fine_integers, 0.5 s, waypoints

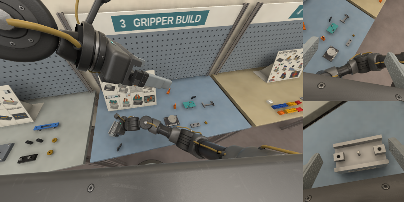R 415 237 929, 23 73 -64, 96 -29 0, 110. L 335 -17 1449, 32 -74 -59, -88 -47 12, 110. Base. Camera 123 -4 1611, 59 -4 -80, -6 -100 0
41480,23656,92949,-19845,-14687,-9241,11000,33472,-1662,144916,20868,-11704,9679,11000,0,0,0

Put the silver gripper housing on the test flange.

42576,25192,89349,-19842,-14686,-9243,11000,33520,-1662,144905,20868,-11702,9673,11000,21,-2,0
